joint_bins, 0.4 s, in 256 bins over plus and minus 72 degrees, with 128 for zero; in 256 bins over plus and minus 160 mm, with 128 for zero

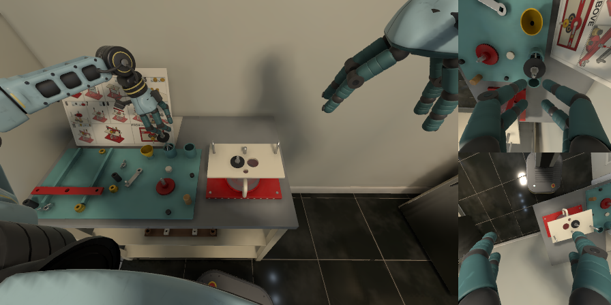R joints 152 29 -120 94 -38 95 142, 403 -118 420, 0 0 -100, 0 100 0, 112, tips 19 -66 131, 19 66 131, -19 66 131, -19 -66 131. L joints 101 74 -102 94 -76 79 38, 489 370 168, 9 -23 -97, 93 36 0, 22, tips 19 19 131, 19 -19 131, -19 -19 131, -19 19 131. Torso joints 731. Base. Camera 126 24 585, 60 19 -78, 30 -95 0

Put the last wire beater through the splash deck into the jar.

128 128 128 128 128 128 128 255 128 128 128 128 128 128 128 128 128 128 128 128 129 127 129 127 128 131 124 50 128 128 128 128 128 128 128 128 128 128 128 128 128 128 128 128
